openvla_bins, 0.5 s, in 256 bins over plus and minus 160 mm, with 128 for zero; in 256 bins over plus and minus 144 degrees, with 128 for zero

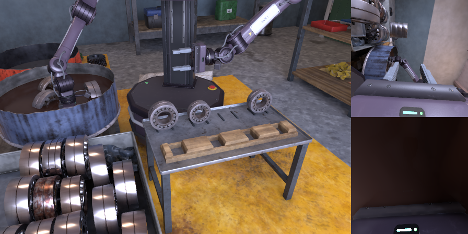R -477 32 1222, 1 85 53, 30 50 -81, 41. L 0 -223 1022, -96 15 -24, -1 -85 -52, 58. Base. Camera 872, -1 -85 -52

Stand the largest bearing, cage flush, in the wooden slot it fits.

128 128 128 127 83 101 138 128 128 128 128 128 128 134 128 128 128
